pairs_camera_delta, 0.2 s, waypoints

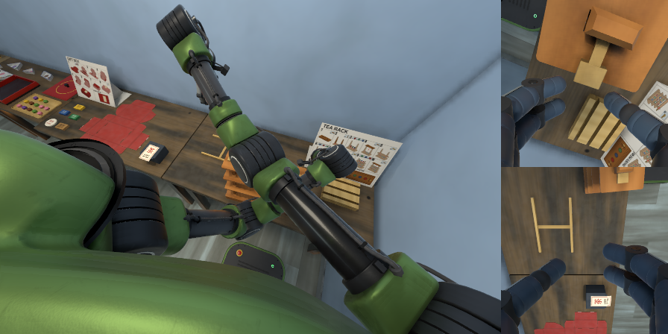R -143 -257 614, 0 51 86, -27 83 -49, 34, tips 0 -26 145, 12 25 147, -12 25 147. L 254 41 706, 0 52 85, 4 -85 52, 34, tips 0 27 145, 12 -25 147, -12 -25 147. Base. Camera 1720, 0 -51 -86

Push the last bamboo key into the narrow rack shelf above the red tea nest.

R: position x=+0 y=+0 z=+0 grip=-1 thumb thumb_x=+0 thumb_y=+1 thumb_z=+0 index index_x=+0 index_y=+0 index_z=+0 middle middle_x=+0 middle_y=+0 middle_z=+0 | L: position x=+6 y=+0 z=-1 rotation rx=+0.4 ry=+3.1 rz=+5.2 grip=+1 thumb thumb_x=+0 thumb_y=+0 thumb_z=+0 index index_x=+0 index_y=-1 index_z=-1 middle middle_x=+0 middle_y=+0 middle_z=+0 | base forward=+0 left=+0 turn_left=+0.0
